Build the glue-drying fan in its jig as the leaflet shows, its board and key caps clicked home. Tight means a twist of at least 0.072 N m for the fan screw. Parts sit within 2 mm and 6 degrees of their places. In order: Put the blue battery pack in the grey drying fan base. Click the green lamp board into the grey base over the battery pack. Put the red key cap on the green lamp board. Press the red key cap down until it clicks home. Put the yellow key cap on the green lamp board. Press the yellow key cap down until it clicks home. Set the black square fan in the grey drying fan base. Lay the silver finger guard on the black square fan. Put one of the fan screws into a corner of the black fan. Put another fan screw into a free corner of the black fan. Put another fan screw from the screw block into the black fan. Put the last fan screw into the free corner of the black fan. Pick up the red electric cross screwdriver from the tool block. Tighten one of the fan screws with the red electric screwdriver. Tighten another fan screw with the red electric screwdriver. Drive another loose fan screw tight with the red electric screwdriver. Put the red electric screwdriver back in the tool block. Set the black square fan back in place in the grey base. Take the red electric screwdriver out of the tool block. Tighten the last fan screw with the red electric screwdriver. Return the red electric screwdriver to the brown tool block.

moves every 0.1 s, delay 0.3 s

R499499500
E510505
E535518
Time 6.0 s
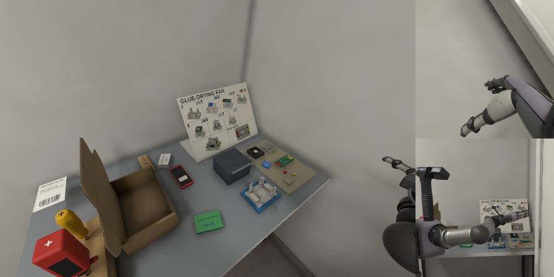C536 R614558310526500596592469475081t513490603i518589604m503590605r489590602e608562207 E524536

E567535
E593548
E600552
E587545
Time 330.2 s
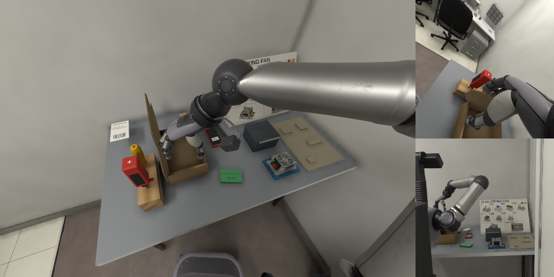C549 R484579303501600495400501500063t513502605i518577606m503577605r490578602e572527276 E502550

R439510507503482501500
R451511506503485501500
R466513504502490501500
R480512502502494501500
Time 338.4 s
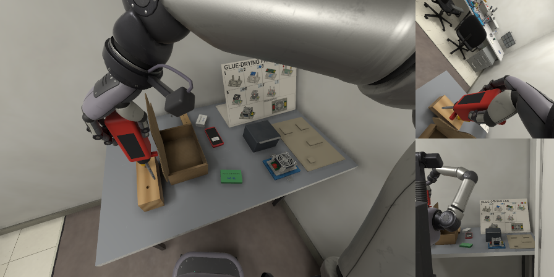C549 R473551293496599513403499474036t513511604i519560606m503560605r489560602e568520270 E502550

R560496487499504500500
R561505501499504500500
R559514515500504499500
R556519525500504499500
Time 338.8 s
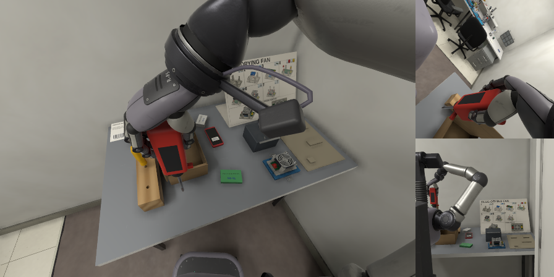C549 R493547284497599513402500479036t513511604i519560606m503560605r489560602e585526260 E502550

R554522529500504499500t500530492i498480494r501495499
R553523531500504499500
R553523531500504499500
R553523531500504499500
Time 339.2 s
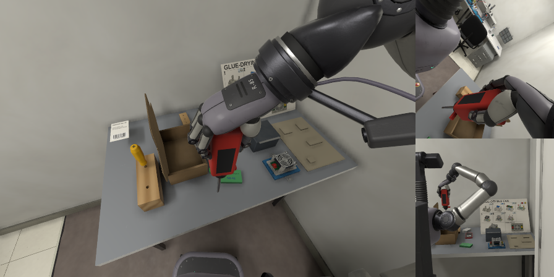C549 R513552289497599513401499483036t513511604i518560605m503560605r489560602e598537256 E502550

R553523530500504499500
R553523530500504499500
R554523530500504499500
R554523531500504499500
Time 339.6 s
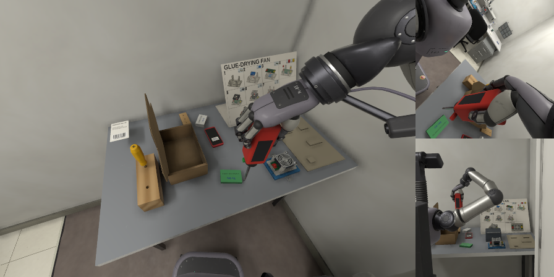C549 R532560299498599513401500488036t513511604i517560606m503560605r490560602e605548253 E502550

R553523531500504500500
R553522530501504500500
R553522530501504499500
R553522530501504499500
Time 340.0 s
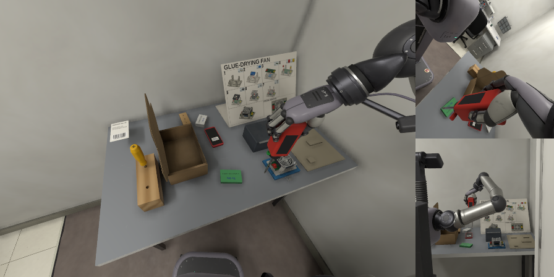C549 R550568310499599513400500492036t513511604i517560606m503560605r490560602e608555251 E502550

R552522530500504499500
R551522529500503499500
R547520526500503499500
R540519523501503499500
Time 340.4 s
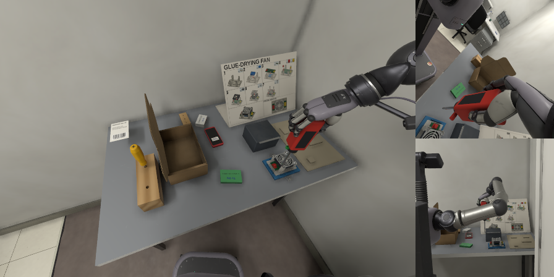C549 R569576320499599513400499497036t513511604i517560606m503560605r490560602e609558252 E502550

R527518516
R514517509
R505511503
hold
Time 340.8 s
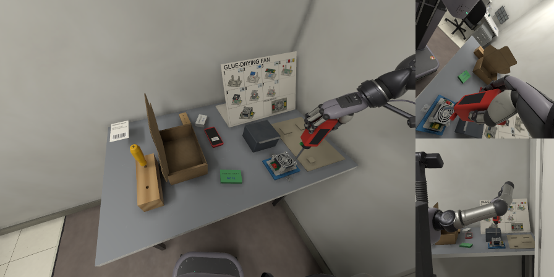C549 R584584329499599513400499501036t513511604i517560606m503560605r490560602e608558255 E502550

hold
hold
hold
hold
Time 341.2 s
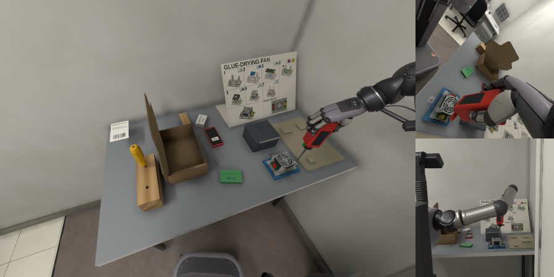C549 R587588331500599514400500501036t513511604i517560606m503560605r490560602e608559256 E502550

R498498499
R497498499
hold
hold
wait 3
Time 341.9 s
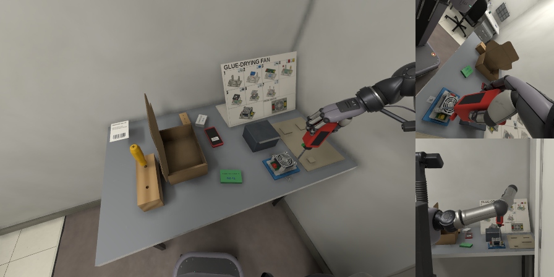C549 R587588331500599514400500501036t513511604i517560606m503560605r490560602e608559256 E502550

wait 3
R499498500
R499499502e500504503
R500501502e500504503
R500503501
R500504500
R499504499
R498503499
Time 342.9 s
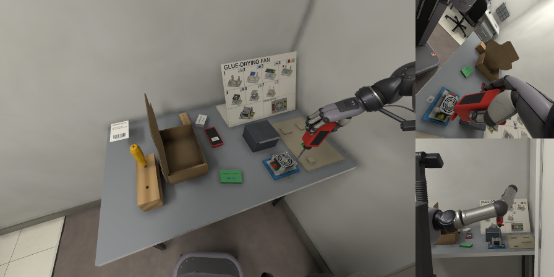C549 R587589331500599514400500501036t513511604i517560606m503560605r490560602e608560256 E502550

hold
R499498499
hold
hold
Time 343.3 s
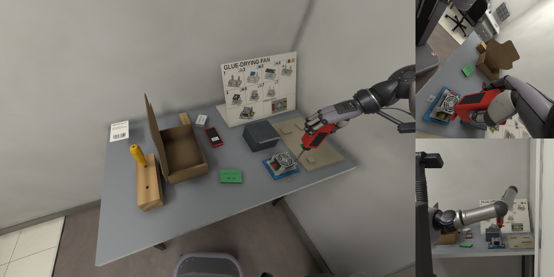C549 R587590331500599514400500501036t512511604i517560606m503560605r490560602e608561256 E502550

hold
hold
Rt500530492r500496499
hold
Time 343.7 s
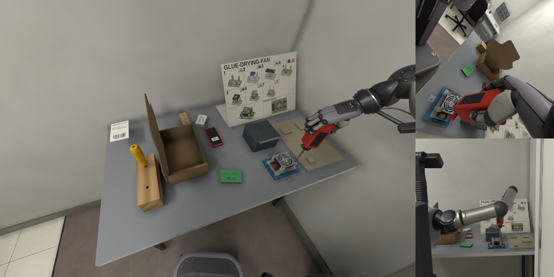C549 R587590331500599514400500501036t512511604i517560606m503560605r490560602e608561256 E502550

R498501500
R498503500500501500500
R499505499
R500506499
R500506500
hold
